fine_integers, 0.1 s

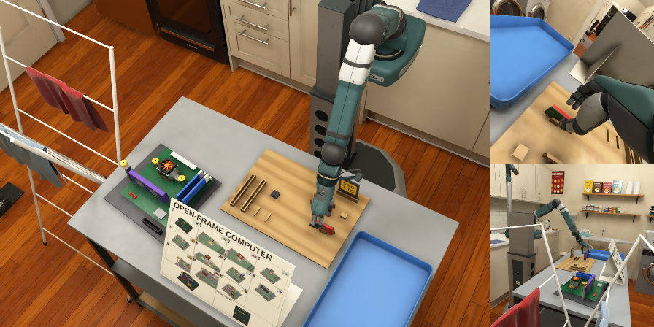R 167 -607 82, 12 1 -99, -2 -100 -1, 32, tips 15 23 124, 21 70 125, 4 70 125. Base. Camera 503 -1323 1547, -38 43 -82, 83 55 -9
16684,-60672,8247,-31275,264,-1842,3180,1469,2331,12420,2113,7011,12541,430,7011,12534,0,0,0

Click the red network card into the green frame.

16852,-60656,6876,-31004,244,-1747,3204,1491,2296,12460,2111,7033,12545,434,6991,12562,-1,0,-3
